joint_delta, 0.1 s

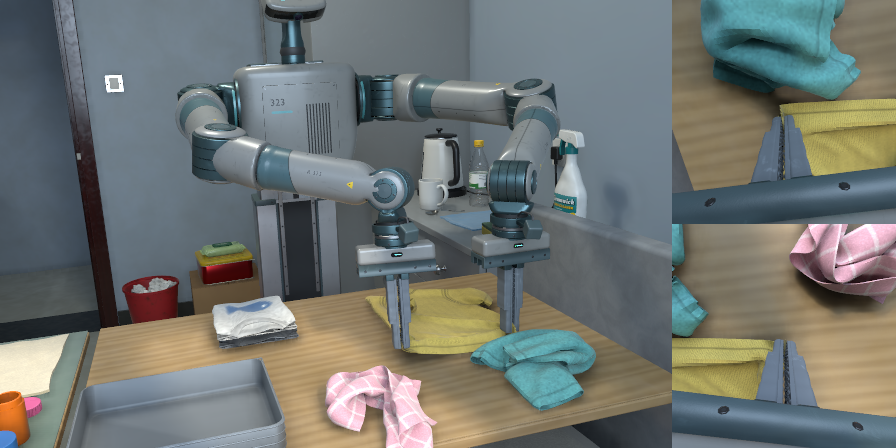R joints 81 1 -96 59 80 -77 -112, 732 51 39, 12 0 -99, -15 -99 -2, 4. L joints 88 32 -108 73 94 -71 -135, 720 258 34, 0 0 -100, 8 -100 0, 3. Torso joints 688. Base. Camera 1679 -246 478, -95 20 -23, 21 98 -5

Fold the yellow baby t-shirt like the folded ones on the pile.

R499496497485497510389501 L500498501495501499497502 B500500500
